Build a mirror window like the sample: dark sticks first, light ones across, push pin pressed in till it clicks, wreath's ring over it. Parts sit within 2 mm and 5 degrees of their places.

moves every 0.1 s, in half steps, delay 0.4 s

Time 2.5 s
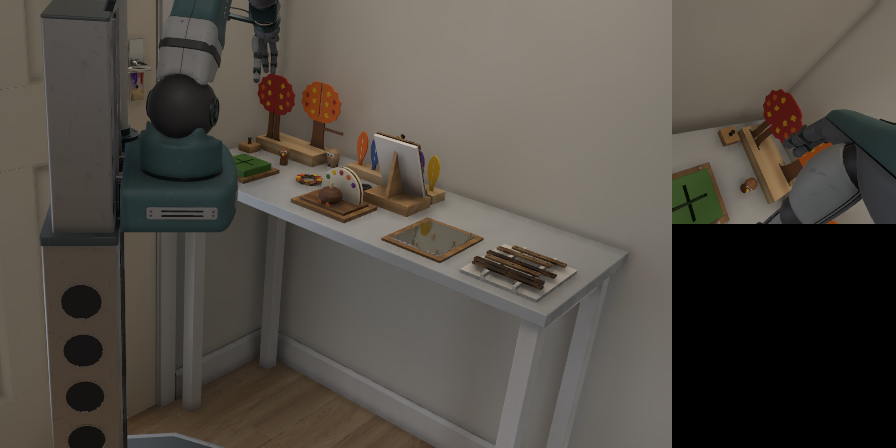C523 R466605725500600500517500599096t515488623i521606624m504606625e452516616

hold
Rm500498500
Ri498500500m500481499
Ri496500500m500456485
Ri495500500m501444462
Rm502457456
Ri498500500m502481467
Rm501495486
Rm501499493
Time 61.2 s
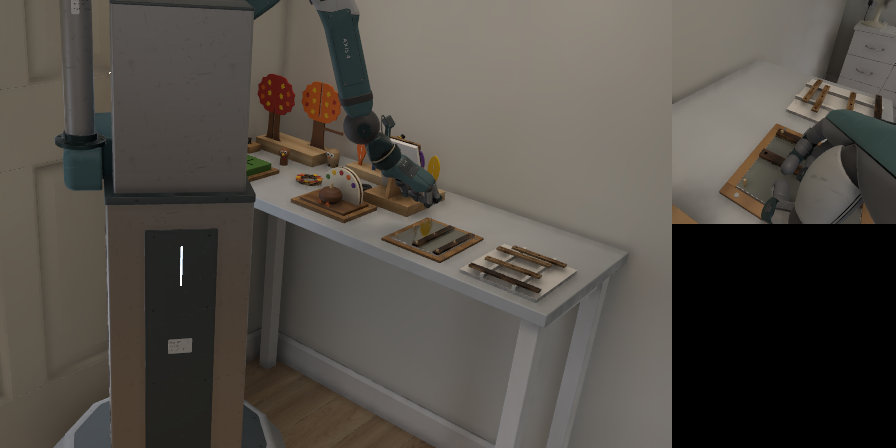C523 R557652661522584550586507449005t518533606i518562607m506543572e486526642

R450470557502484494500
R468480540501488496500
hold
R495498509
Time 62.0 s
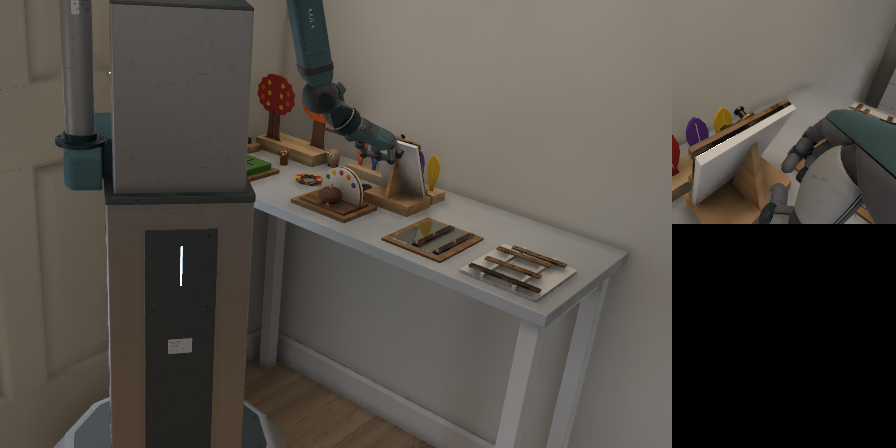C523 R539640681519582554595500468007t518531606i518563608m506543574e472516649

B498500502
B493500505
B488500508
B482500511
B478500514
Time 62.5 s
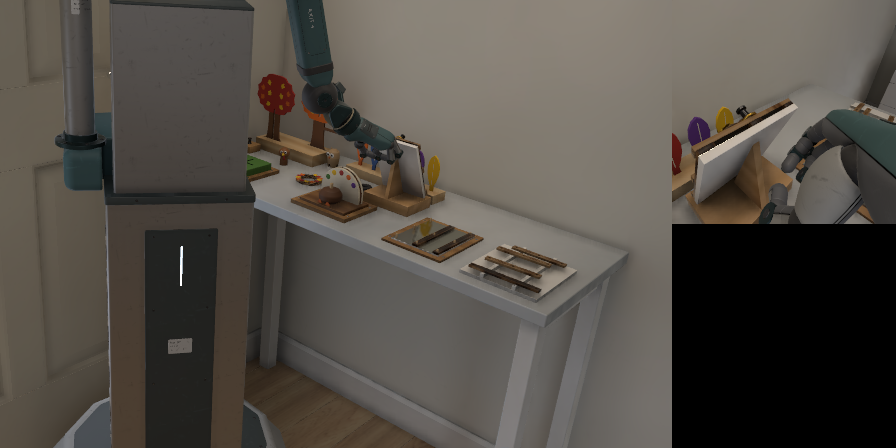C523 R539640681519582555595500468007t518531606i518563608m506543574e472516649

B473500517
B468499520
B463499523
B459499525
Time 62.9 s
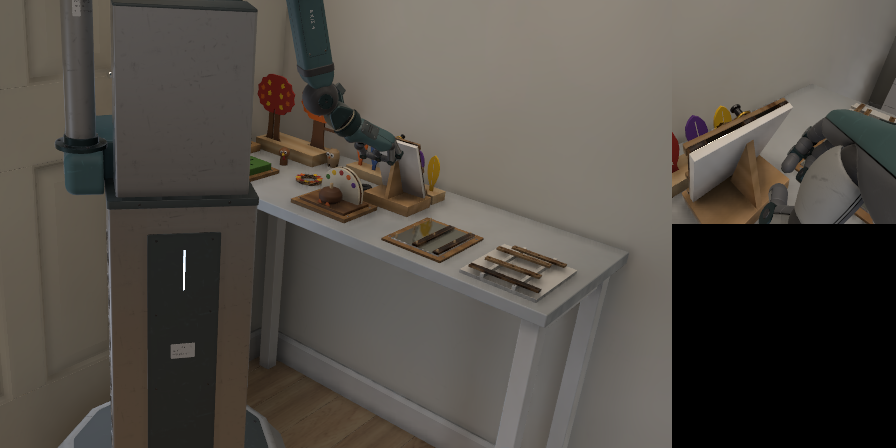C523 R539640677517582555596500471007t518531606i518563608m506543574e473516644

R500500500 B455499527
B450499532
B446498535
B442498537
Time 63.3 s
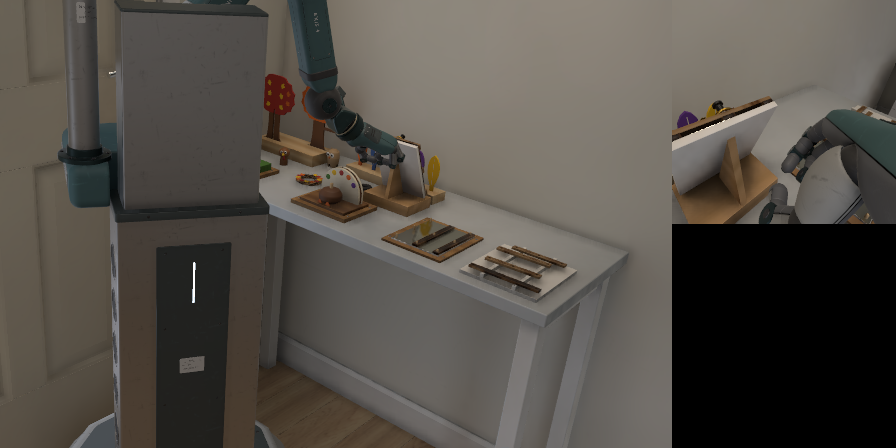C523 R539640670513582556598500478007t518531606i518563608m506543574e475516633

B440498538
B437498539
B433497543
R500500500 B430497545
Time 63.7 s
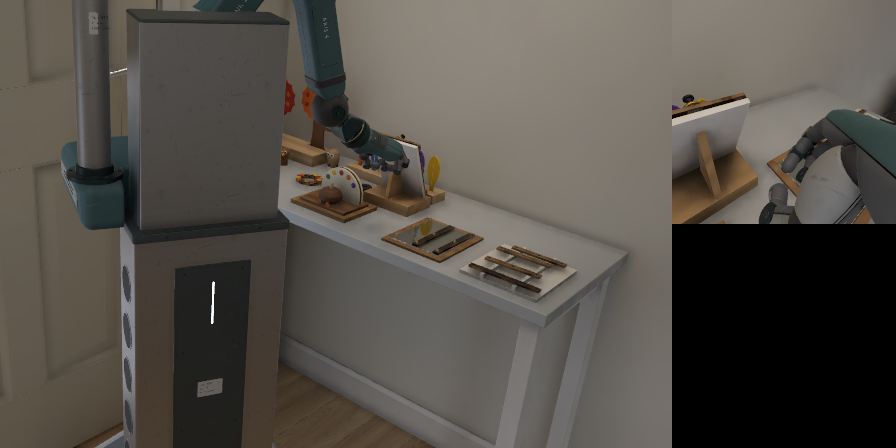C523 R541640659507582557599500488007t518531606i518563608m506543574e481516616

B428497546
B427497546
B425497548
B423496549
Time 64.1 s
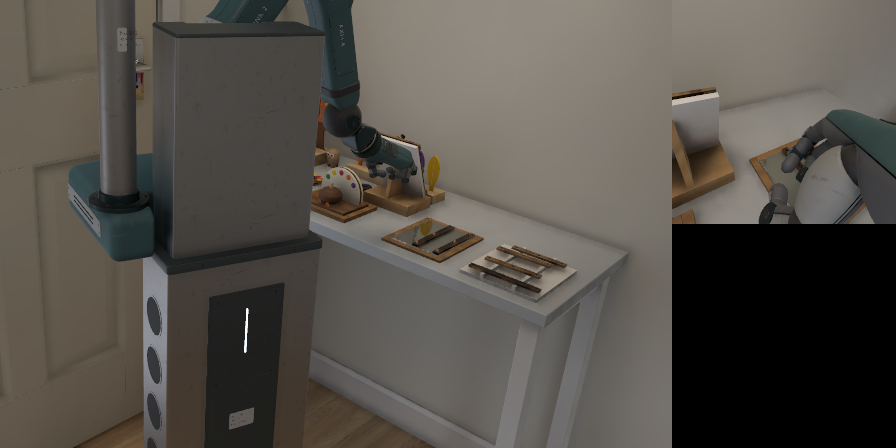C523 R544640645500582558600500501007t518531606i518563608m506543574e490516596

B421496550
B421496550
B422496548
B422496550
